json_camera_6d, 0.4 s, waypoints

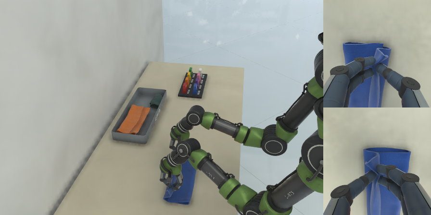R 90 219 1480, 4 83 55, 99 3 -12, 0, tips 0 -10 146, 12 6 147, -12 6 146. L 42 337 1306, 4 83 56, -97 -9 20, 0, tips 0 5 146, 12 -11 146, -12 -11 146. Base. Camera 1080, -4 -83 -55
{"right": {"position": [0.090, 0.219, 1.480], "rotation": [0.119, -0.553, 0.824, 0.992, 0.031, -0.122], "gripper": 0.000, "thumb": [0.000, -0.010, 0.146], "index": [0.012, 0.006, 0.147], "middle": [-0.012, 0.006, 0.146]}, "left": {"position": [0.042, 0.337, 1.306], "rotation": [-0.219, 0.550, -0.806, -0.975, -0.091, 0.203], "gripper": 0.000, "thumb": [0.000, 0.005, 0.146], "index": [0.012, -0.011, 0.146], "middle": [-0.012, -0.011, 0.146]}, "base": [0.000, 0.000, 0.000]}

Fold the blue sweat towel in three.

{"right": {"position": [0.125, 0.242, 1.484], "rotation": [0.119, -0.551, 0.826, 0.992, 0.032, -0.122], "gripper": 0.000, "thumb": [0.000, 0.006, 0.139], "index": [0.012, -0.006, 0.141], "middle": [-0.012, -0.004, 0.142]}, "left": {"position": [0.078, 0.360, 1.310], "rotation": [-0.219, 0.549, -0.807, -0.975, -0.089, 0.204], "gripper": 0.000, "thumb": [0.000, -0.008, 0.139], "index": [0.012, -0.001, 0.143], "middle": [-0.012, -0.001, 0.143]}, "base": [0.000, 0.000, 0.000]}
